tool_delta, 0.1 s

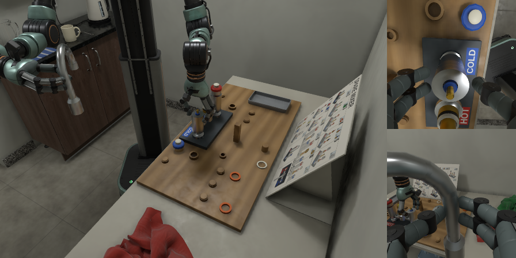R -352 350 637, 97 17 -18, -18 0 -98, 13, tips 0 -15 143, 12 15 146, -12 15 145. L -4 589 795, 0 100 0, -87 0 50, 51, tips 0 35 145, 12 -34 146, -12 -34 147. Base. Camera 717, -2 64 77, 100 3 0

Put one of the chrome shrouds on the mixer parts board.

R500500500500500500487t500532481i500470484m500471485 L500500503500500500501t500500500i500500500m500500500 B500500500
